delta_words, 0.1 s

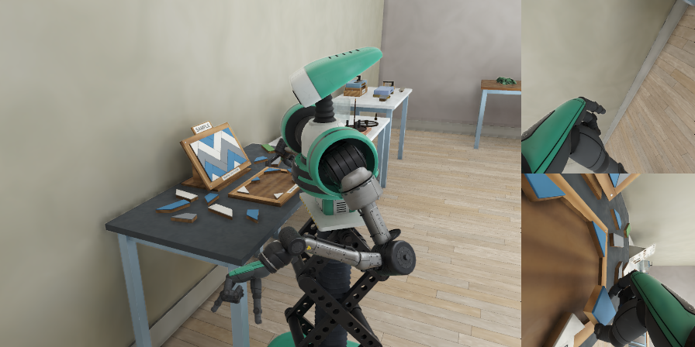R 154 708 1956, 59 78 19, -31 0 95, 28, tips 15 17 124, 15 76 125, 6 45 63, -10 43 56, -22 42 51. L -78 661 810, -25 76 -60, 92 0 -38, 72, tips 15 12 123, 15 -105 124, 6 -43 74, -10 -40 66, -22 -39 60. Base. Camera 773, -1 35 94, 100 3 0

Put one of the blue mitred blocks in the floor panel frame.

R right 1 down 3 tipaway 0 close 15t501519497i502481496m500500500r500499500l501500500 L right 0 tipaway 0 close 1t500500500i500500501m500500500r500500500l500500500 B500500500
